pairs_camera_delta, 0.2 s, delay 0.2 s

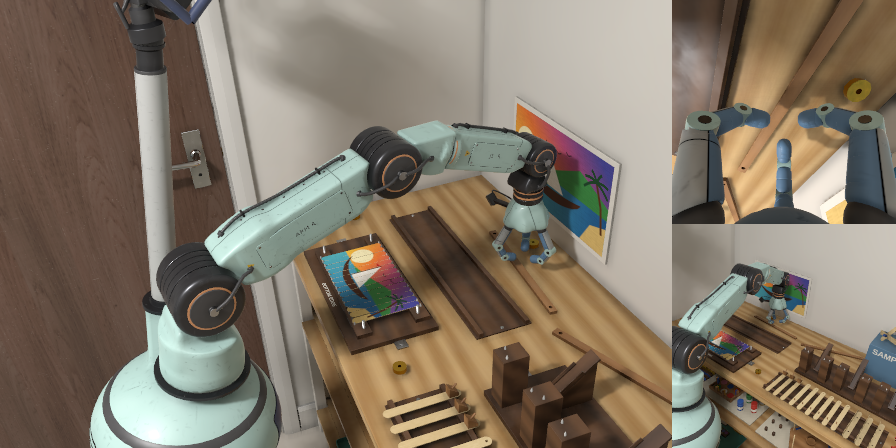R 409 72 1448, 9 84 54, 97 -19 12, 35, tips 0 -25 133, 22 13 133, -22 13 133. Base. Camera 1691, -10 -84 -54

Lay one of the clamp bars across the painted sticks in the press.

position x=+2 y=+14 z=+9 rotation rx=+0.0 ry=+0.0 rz=-0.1 grip=+1 thumb thumb_x=+0 thumb_y=+0 thumb_z=+0 index index_x=+0 index_y=+0 index_z=+0 middle middle_x=+0 middle_y=+0 middle_z=+0 | base forward=+0 left=+0 turn_left=+0.0
